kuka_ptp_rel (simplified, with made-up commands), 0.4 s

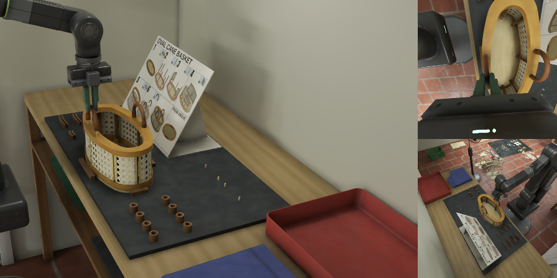R joints 6 6 101 0 73 -95, 374 -101 210, 0 0 -100, 100 -3 0, 10. Torso joints 372. Base. Camera -58 -1510 824, 45 78 -44, 87 -49 4

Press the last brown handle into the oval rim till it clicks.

PTP_REL {A1 -0.08, A2 -0.10, A3 0.52, A4 -0.16, A5 -0.88, A6 0.13}
GRIP(0.0)
